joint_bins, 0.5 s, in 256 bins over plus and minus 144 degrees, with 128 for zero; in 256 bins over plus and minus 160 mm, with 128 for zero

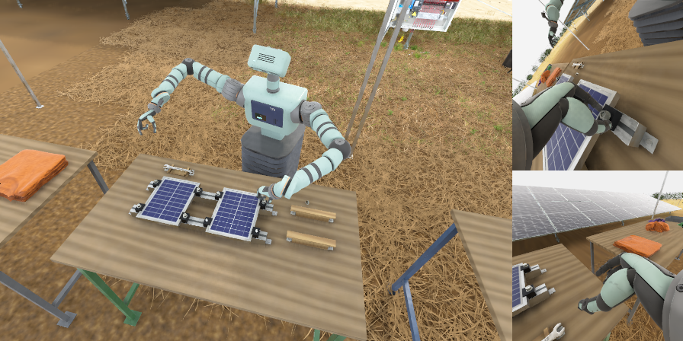R joints 120 119 -119 111 -112 31 -100, 517 -471 191, 49 50 -71, 71 -70 -1, 35, tips 13 7 105, 13 71 105, 5 36 62. L joints 88 64 -81 77 -67 79 80, 548 206 80, -1 -4 -100, 12 99 -4, 12, tips 13 -22 105, 13 -57 106, 6 -36 62. Torso joints 207. Base. Camera 1213 485 966, -64 -32 -70, -46 89 3

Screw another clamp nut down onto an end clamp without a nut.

128 128 128 128 128 128 128 110 128 128 128 128 128 128 128 128 128 127 133 128 136 127 115 148 39 128 128 128 128 128 128 128 128 128 128 128 128 128
